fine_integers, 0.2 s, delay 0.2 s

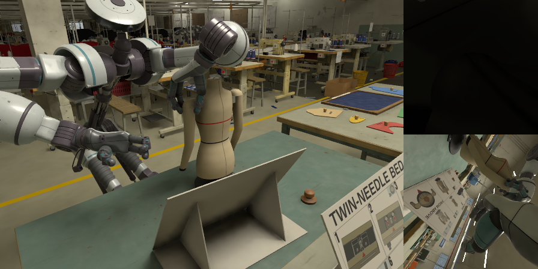R 601 -422 264, 91 -42 3, 42 91 0, 71, tips 22 12 153, 30 103 154, 6 103 154. L 621 -160 336, -2 1 -100, 99 10 -2, 33, tips 22 -30 153, 30 -85 155, 5 -82 154. Base. Camera 1142 -865 593, -52 77 -38, 84 54 -3
60067,-42176,26410,3308,15113,-3417,7072,2167,1217,15311,2958,10329,15420,598,10329,15429,62149,-16013,33553,-20935,-23196,109,3281,2163,-2988,15326,3003,-8467,15458,543,-8151,15430,0,0,0

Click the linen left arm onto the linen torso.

60068,-42174,26400,3307,15113,-3418,7058,2189,1209,15309,2954,10354,15420,602,10346,15429,62121,-16027,33997,-20943,-23180,117,2015,2157,-2885,15324,3090,-8481,15464,450,-8163,15440,-3,11,3
